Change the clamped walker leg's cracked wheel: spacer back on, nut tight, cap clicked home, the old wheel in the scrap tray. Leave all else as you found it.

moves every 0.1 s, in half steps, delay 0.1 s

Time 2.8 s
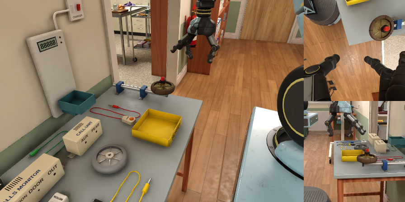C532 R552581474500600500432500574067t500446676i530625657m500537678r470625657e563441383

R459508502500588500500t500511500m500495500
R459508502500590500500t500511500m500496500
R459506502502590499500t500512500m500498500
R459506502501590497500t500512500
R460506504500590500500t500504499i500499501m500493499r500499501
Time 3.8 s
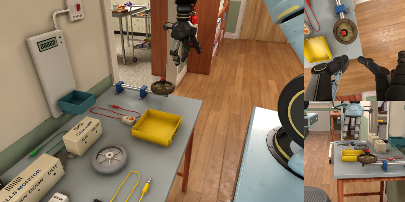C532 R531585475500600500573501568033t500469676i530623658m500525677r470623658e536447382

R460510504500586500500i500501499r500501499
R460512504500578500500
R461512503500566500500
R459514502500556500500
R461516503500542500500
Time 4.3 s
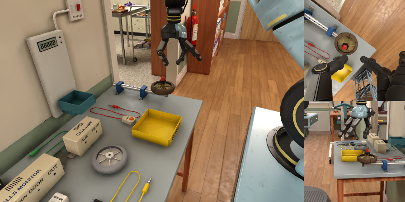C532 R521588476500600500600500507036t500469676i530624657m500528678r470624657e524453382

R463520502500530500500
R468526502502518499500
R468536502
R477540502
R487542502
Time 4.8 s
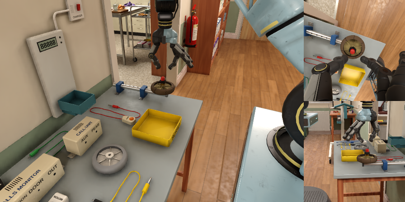C532 R512594476500600500599500488036t500469676i530624657m500528678r470624657e517458383

R497532499
hold
hold
hold
hold
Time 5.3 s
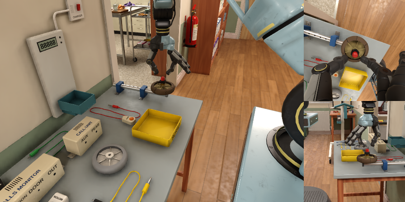C532 R512600476500600500599500488036t500469676i530624657m500528678r470624657e516460385

R503510496t500503500m500498500
R506520495t500505500m500495500
R506530495t500505500
R502534499t500503499m500496499
R499532498t500513496i500496504m500481493r500496504
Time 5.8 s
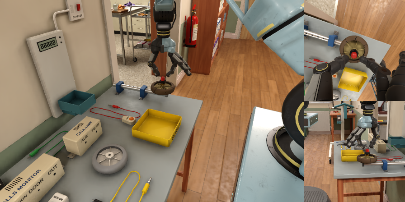C532 R513604476500600500599500488027t500473676i530624657m500524678r470624657e515462387

R497528499t500502499i500500501m500497499r500500501
R500518500t500510497i500496503m500487496r500496503
R500514500t500497502i500501499m500506503r500501499
R500508500i500503497m500507503r500503497
Ri500503497m500508503r500503497
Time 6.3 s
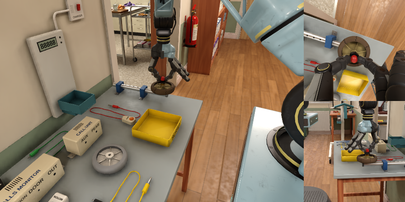C532 R512609476500600500599500488018t500477675i530620661m500518676r470620661e515464388

Rt500498501i500505496m500506502r500505496
Rt500498501
Rm500499500
R502498499m500497499
R502494499
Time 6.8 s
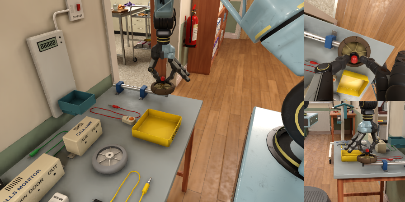C532 R512609476500600500599500488027t500475676i530623659m500525679r470623659e515464388

R500492500
hold
Rt500501499
hold
Rt500501499
Rt500503500m500498500
Rt500505500m500495500
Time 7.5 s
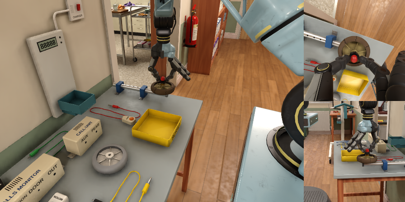C532 R512608476500600500599500488024t500476676i530623658m500522678r470623658e515464388

Rm500495500
Rt500501500m500495500
Rt500499500m500495500
Rm500494500
Rt500502499i500501499m500497499r500501499
Rt500515495i500499500m500481491r500499500
Rt500526488i500496503m500464480r500496503
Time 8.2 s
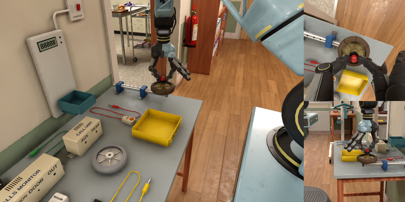C532 R513608476500600500599500488017t500477676i530623659m500517679r470623659e515464388

Rt500533483i500493505m500454471r500493505
R500500500i500494505r500494505
Ri500496503m500454471r500496503
R500500500499500503500i500498501r500498501
R500498500i500498501r500498501
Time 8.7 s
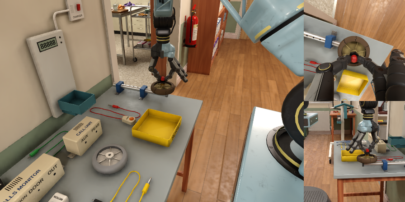C532 R512608476501600500599499488013t500480675i530610669m500516678r470610669e514464388

R500494500
R500492500
R500490500
R500488500
R500486500
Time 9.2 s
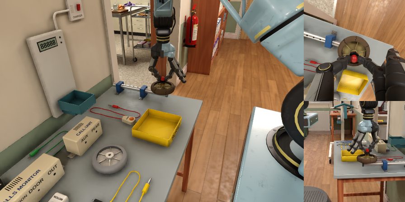C532 R512608476501600499599499488013t500480675i530604673m500516678r470604673e515464388

hold
R502496499t500528486i500504497m500453470r500504497
hold
R499498498
R499496498
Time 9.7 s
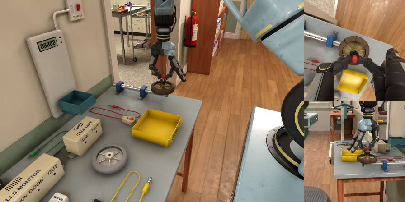C532 R513606476500600500599500488012t500482674i530602674m500517678r470602674e515463387

hold
R502496499
hold
R500496500
hold
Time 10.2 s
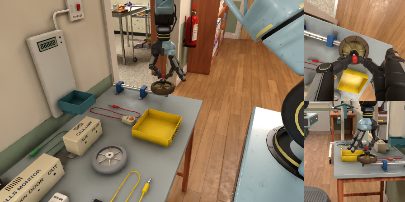C532 R513605476500600500599500488012t500482674i530602674m500517678r470601674e516462387

R500496500
R500496500
R500496500
R500496500
R500496500
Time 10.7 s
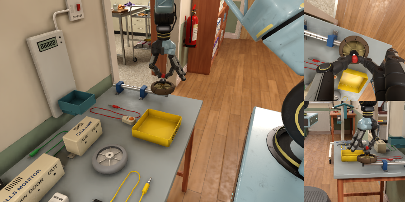C532 R512604476500600500599500488012t500482674i530602674m500517678r470601674e516462387

R500494500
R500494500m500452469
R500492500
hold
hold
